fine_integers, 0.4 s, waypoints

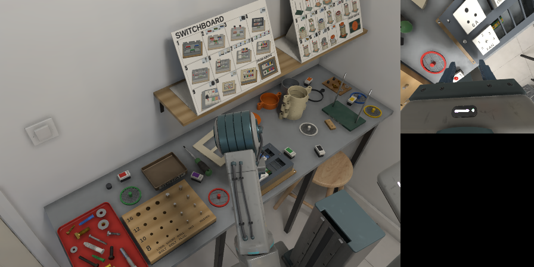R -187 -402 98, -13 -2 -99, -90 42 10, 56. Base. Camera 322 181 1182, -31 -60 -74, -89 45 0
-18664,-40208,9823,16221,-25469,-719,5587,0,0,0

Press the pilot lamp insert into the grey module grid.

-12682,-35789,6636,22600,-21672,6,5587,2,0,-1
